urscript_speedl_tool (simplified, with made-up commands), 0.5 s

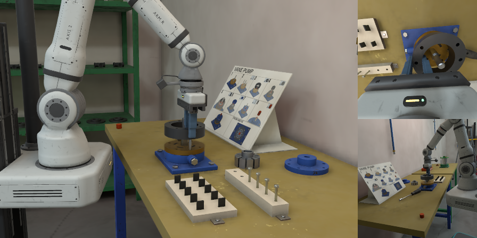R 34 261 1069, -1 100 2, -31 -2 95, 23. Base. Camera 368, 0 20 98, 100 0 0

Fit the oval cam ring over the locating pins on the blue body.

speedl(in_tool([-0.002, -0.002, 0.053, 0.00, 0.00, 0.00]), a=5)
rq_move(252)
set_base([0.000, 0.000, 0.000])
